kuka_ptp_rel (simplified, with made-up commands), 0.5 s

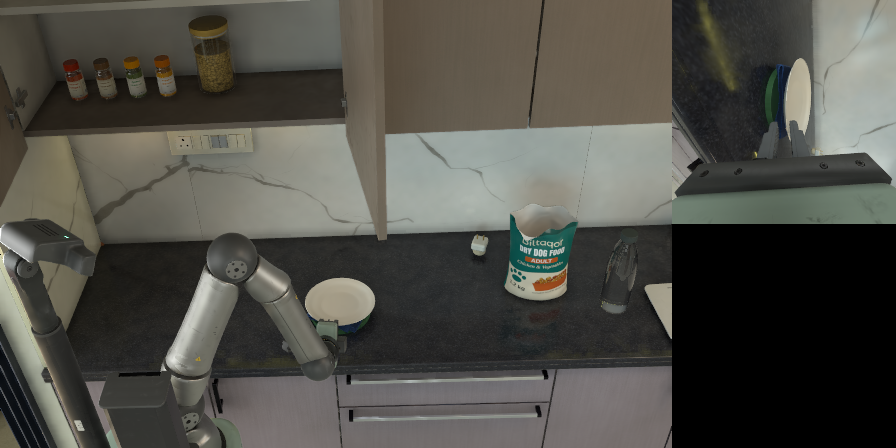R joints 55 23 -18 141 -72 -64 -69, 343 -329 60, 89 -12 -44, 44 -5 90, 16. Torso joints 388. Camera -1010 -435 1452, 79 5 -61, 2 -100 -5

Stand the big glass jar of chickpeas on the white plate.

PTP_REL {A1 0.52, A2 -0.93, A3 -0.57, A4 0.44, A5 -1.34, A6 -0.17, A7 0.51}
